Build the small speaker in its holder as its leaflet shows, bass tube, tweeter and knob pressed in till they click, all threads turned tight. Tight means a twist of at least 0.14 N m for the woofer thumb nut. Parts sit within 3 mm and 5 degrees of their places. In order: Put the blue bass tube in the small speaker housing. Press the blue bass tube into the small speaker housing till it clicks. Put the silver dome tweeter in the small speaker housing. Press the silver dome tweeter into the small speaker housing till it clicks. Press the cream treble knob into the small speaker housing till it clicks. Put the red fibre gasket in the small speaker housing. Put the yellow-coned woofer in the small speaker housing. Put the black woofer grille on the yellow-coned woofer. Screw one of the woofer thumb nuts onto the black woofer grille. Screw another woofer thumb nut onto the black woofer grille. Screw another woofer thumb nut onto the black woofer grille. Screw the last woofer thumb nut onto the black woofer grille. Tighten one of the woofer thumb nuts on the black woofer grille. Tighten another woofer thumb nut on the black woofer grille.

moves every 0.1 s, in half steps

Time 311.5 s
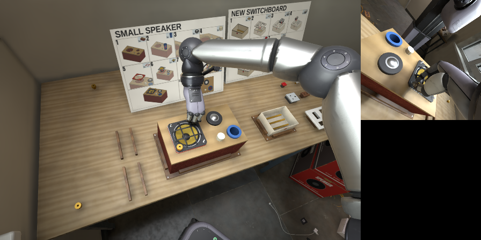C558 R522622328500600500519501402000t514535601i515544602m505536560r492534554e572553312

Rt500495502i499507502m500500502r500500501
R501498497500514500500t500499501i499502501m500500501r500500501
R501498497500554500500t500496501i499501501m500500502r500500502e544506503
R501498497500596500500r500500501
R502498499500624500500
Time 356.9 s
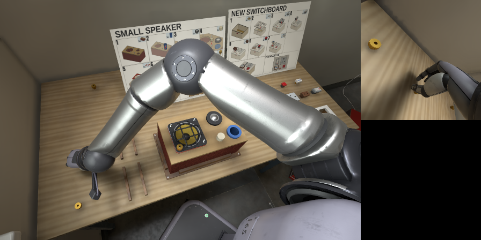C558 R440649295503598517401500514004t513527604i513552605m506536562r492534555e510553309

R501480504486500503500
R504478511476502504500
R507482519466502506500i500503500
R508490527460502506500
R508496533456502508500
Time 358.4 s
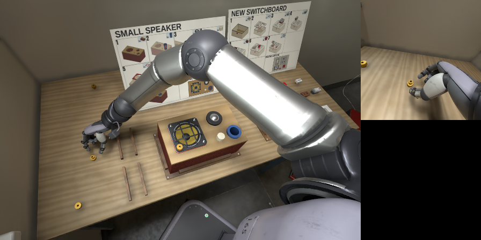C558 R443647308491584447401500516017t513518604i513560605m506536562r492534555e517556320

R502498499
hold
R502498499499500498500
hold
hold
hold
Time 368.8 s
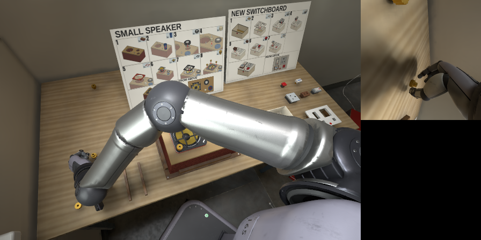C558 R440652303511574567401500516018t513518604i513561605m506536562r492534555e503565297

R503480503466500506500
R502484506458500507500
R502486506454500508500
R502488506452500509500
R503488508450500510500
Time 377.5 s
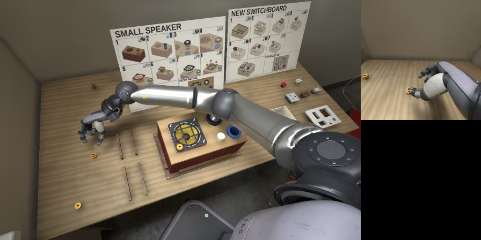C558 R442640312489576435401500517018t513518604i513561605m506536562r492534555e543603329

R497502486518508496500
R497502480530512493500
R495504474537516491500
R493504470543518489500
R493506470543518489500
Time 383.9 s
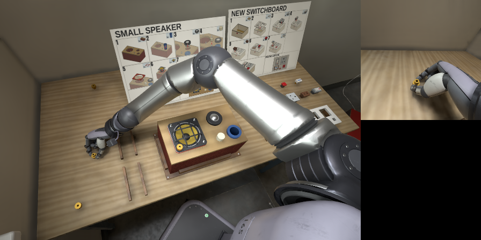C558 R440655306480580443406500533006t514525604i513550605m506536556r492534550e524569327

Rm500500497r500500498
R499496498
R499492498
R499488498t500509497i501491497m500501499r500501499
R499486498503500501500t500506499i500495499
R501488496511500496500t501505499i501496499m500501500r500502500
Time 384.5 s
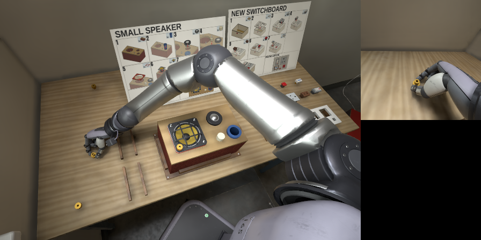C558 R440653306480580444406500533007t513525604i513551605m506537553r492534548e525568328

R501492496521500492500i501495499m500500502
R500494494526500490500r500500501
R498496494530500489500
R499496492532500488500e510512509
R500496494532500488500t500504499m499500501r500500501e504510505
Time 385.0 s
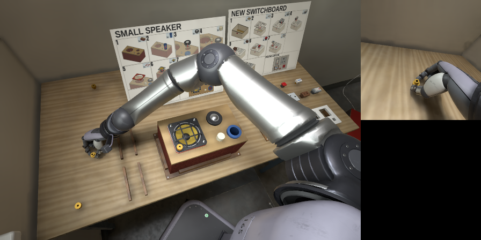C558 R440653306485590458406500533007t513525604i513551606m506537555r492535549e526568329

R500494494533500490500i500495499
R498494494533500490500m500500501r500500501
R497496492532500488500m500500501
R497496492532500488500
R497496492532500488500
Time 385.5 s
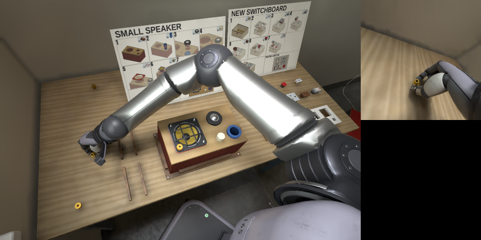C558 R440653306493598480406500534007t513525604i513551606m505537557r492535550e524567327

R499498492532500488500t501503499i501496498r500500501
R499498492532500488500t501502500i501497499m500500501
R500498494532500488500m500500502r500499502
R498498494532500488500t500505499i500496499m500500501
R500498494534500488500i500495499r499500500e469492467
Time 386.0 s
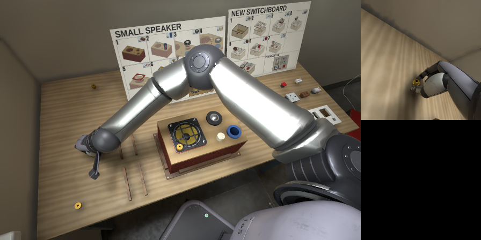C558 R440653306501600502406500533007t513524605i513551606m505537558r492534552e518564321

R499498492534500488500t500506499m500500499
R499498492532500488500
R497500492532500488500t501504499r500500499
R497498492532500488500
R499498492532498488500t500504499
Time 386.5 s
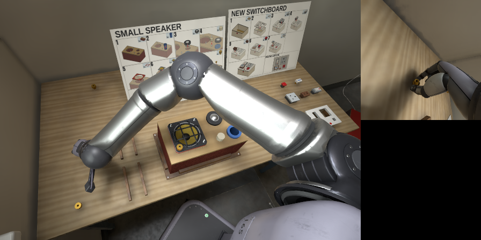C558 R440653305509596525406500533007t513525605i513551606m505537557r491535551e512563313

R500498494533498490500t500504499i501496499
R500500494533500490500t500503499m500500501r500500501
R500500494532500488500i500497499
R498500494532500488500t500502499m500500502r500500502
R500500494532500488500
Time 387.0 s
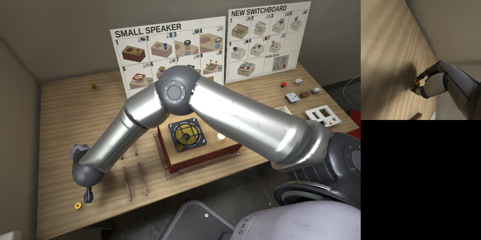C558 R440652305516588546406500533007t513524604i513551606m505537558r491535552e506564304

R500502494534500488500t500505499i501495499
R500502494532500488500t500506499
R500502494532500488500t500507499i501495499m500500499r500500499
R498500494531500491500t501506499m500500498r500500498
R500502494523500494500t501504499
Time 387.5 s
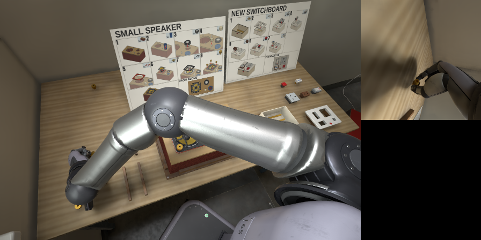C558 R440653305523573564406500533007t513525604i513551606m505537558r491535552e502568295

R501504496
R501506497506500498500t500504499e500520500
R502506499t500504499
R501504502t500503500i500496499r500500501
Ri500497499m500500501
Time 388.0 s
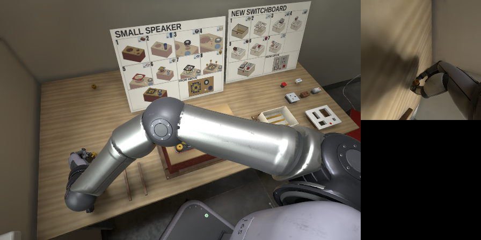C558 R440654305524569568406500533007t513524605i513551606m505537557r491535551e501572293

Rt500503499
Rt500503499i500498499m500500502r500500501
Rt500502499r500500502
Rm500500502
Rt500505499i501496499
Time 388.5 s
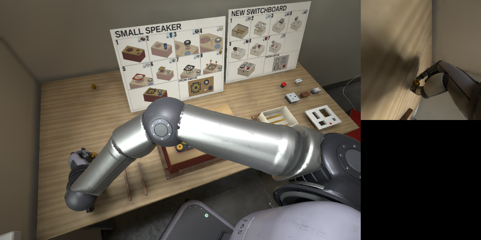C558 R440654305524569568406500533008t513524604i513551606m505537560r491534553e501572293

Rt500506499i501495499m500500499r500500499
R502500499i501494499m500500498
Rm500500497r500500498
Ri500495498
R502498499
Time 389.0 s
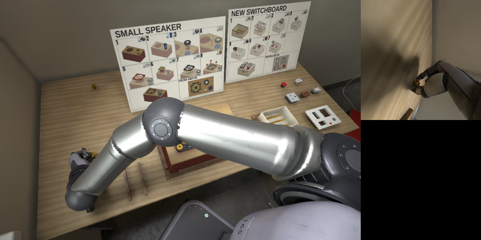C558 R440654305524569568406500533007t513525605i513551606m506537557r491535552e501572293

hold
Rt501504499i501496499
Rt501505499i501495499
Rt500503499i500498499
Rt499500500i499500500
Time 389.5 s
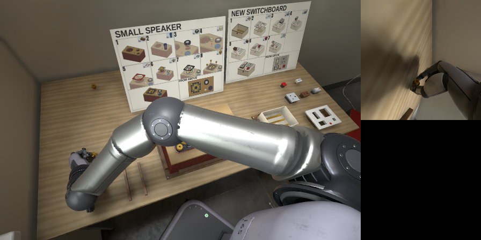C558 R440654305524569568406500533007t513524605i513551606m506537557r491534551e501572294

Rt500498500i500501500
Rt500497500i500503500
Rt500496500i500504500
Rt500494500i500508500m500500501r500500501
Rt500496500m500500502r500499503
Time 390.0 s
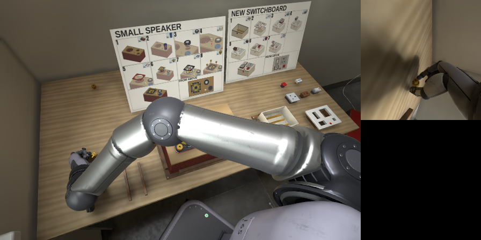C558 R440654305524569568406500533014t513520605i513556606m506537557r491534551e501572294

Rt500498500
Rm500500504r500500503
hold
hold
hold
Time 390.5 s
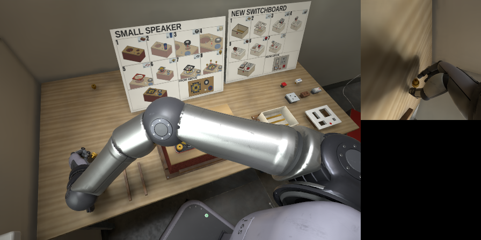C558 R440654305524569568406500533018t513518605i513560606m506537562r491534555e501572294

R502488499494500502500
R503476501487500505500
R501472504476500509500
R503476501464500513500
R503478503457500516500
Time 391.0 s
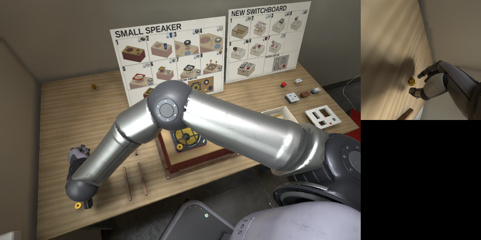C558 R440651305520579558406500533018t513518605i513561606m506537562r491534555e503567299

R503480503453500517500
R504482505453500517500
R502482506453500517500
R502484506453500517500
R502484506453500517500
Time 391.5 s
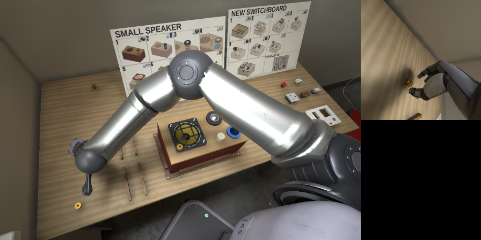C558 R440648305510595528406500533018t513518605i513561606m506537562r491534555e511561312

R504484505453500517500e554502565
R505484507453500517500
R505486507451500518500
R503488509453500517500
R503488508453500517500
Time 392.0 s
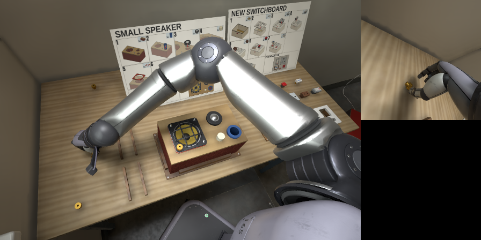C558 R440645306498600495406500533018t513518605i513561606m506537562r491534555e522562325

R503488508455500517500
R502488506461500514500
R501490504470500511500
R501494502481500507500
hold
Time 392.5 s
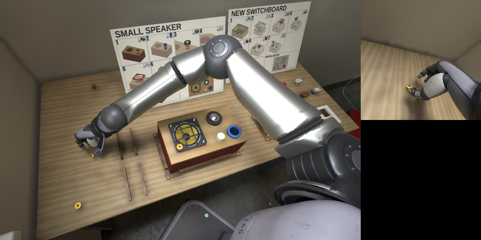C558 R440644307490595472406500533018t513518605i513561606m506537562r491534555e528564330

hold
R501498497
hold
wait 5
Re497494497
Re488480490
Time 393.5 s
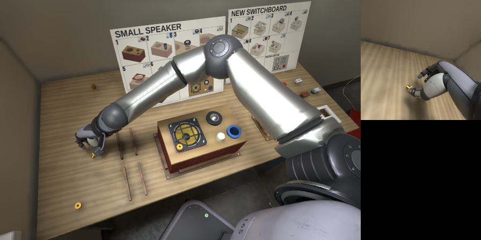C558 R440644307490595471406500533018t513518605i513561606m506537562r491534555e529564330

Re477460479
Re473452472
Re471452468
Re478464474
hold
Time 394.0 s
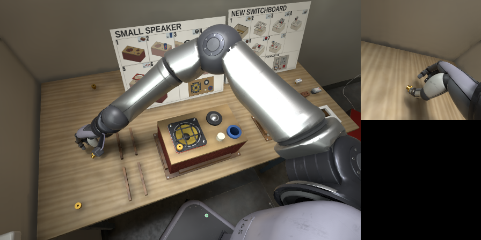C558 R440644306490595471406500533018t513518605i513561606m506537562r491534555e524556325

Re493490492
hold
hold
hold
R502504499494500502500
R504510505487500505500
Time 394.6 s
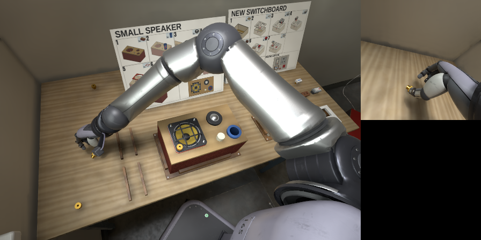C558 R440644306490595471406500533018t513518605i513561606m506537562r491534555e523555324

R506518511477502508500
R509522514471502513500
R509528512467502514500
R508530510464502513500
R503530503468500512500
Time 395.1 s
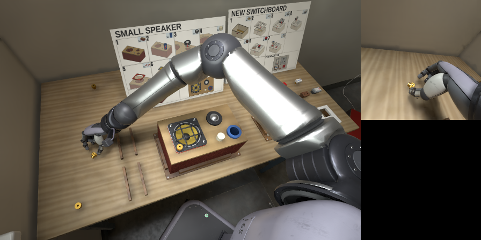C558 R441648308482586453406500534018t513518605i513561606m506537562r491534555e527563329

R501528496474500510500
R498526488
R497524486
R498516488
hold
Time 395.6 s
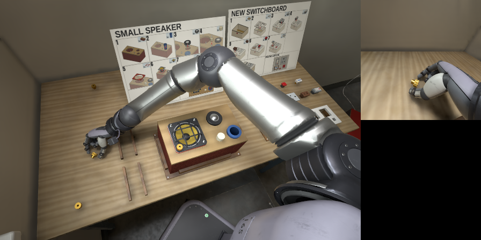C558 R441654307479579443406500534018t513518605i513561606m506537562r491534555e527571329

hold
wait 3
R499498496
hold
hold
hold
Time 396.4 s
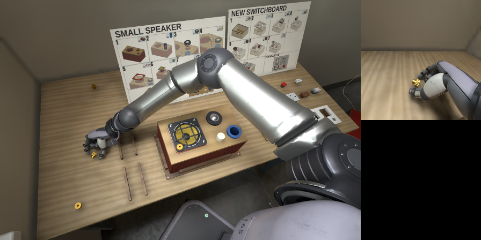C558 R441654306479579443406500534018t513518605i513561606m506537562r491534555e527571329

hold
hold
hold
R500500500
hold
R499498503
R500498500
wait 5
Rt500506500i500494500
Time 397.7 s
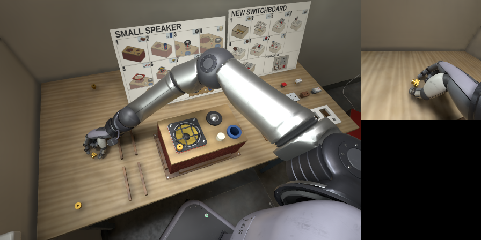C558 R440654307479579443406500534018t513518605i513561606m506537562r491534555e527571329

hold
Rt500506500i500494500
Rt500505500i500495500
Rt500502499i500497499
Rt500506498i501492498m500500499r500500499
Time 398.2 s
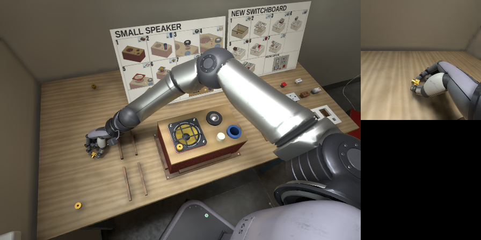C558 R441654307479579443406500534008t513525605i513553606m506537562r491534555e527571329

Rt501510497i502489496m500500497r500500497
Rt501511497i502489497
Rt501511497m500500497
Ri501490497m500500497r500500498
Rr500500498
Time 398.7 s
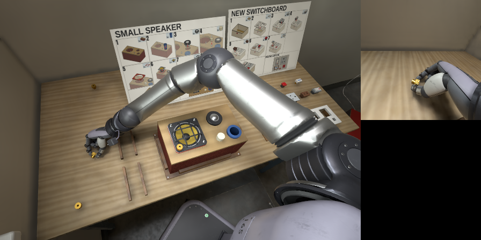C558 R440654307479579443406500534006t513526604i514551605m506537558r491534552e527571329

Rm500500497r500500498
R499496498r500501498
R499494498
R499490498m500500498r500501498
R501490497
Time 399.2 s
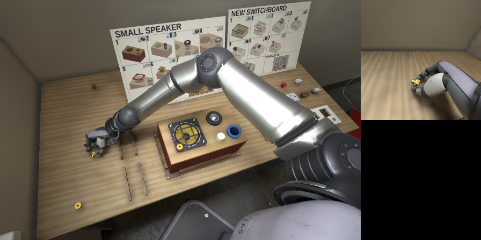C558 R440654307479579443406500534006t513526604i513551605m506537555r491535549e527570329

R501490497
R501492497509500497500m500501499r500501498
R501492496521500492500
R500494494528500490500
R498494494532500488500
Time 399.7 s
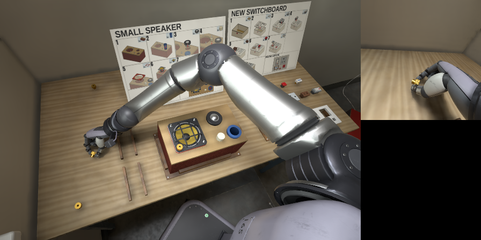C558 R440652307482585450406500534006t513526604i513551605m506538553r491536547e527568329

R498496494532500488500
R497496492532500488500
R499496492534500488500
R499496492534500488500
R499496492534500488500
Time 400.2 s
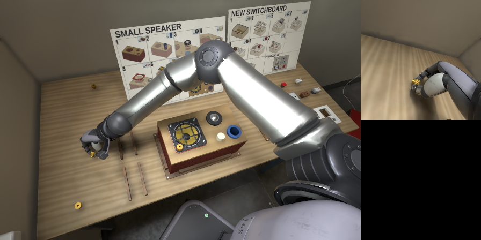C558 R440652306489595471406500534006t513526604i513551605m506538553r491536547e524565327

R500496494532500488500e477482479
R498496494532500488500
R499498492532500488500
R499498492534500488500
R499498492534500488500
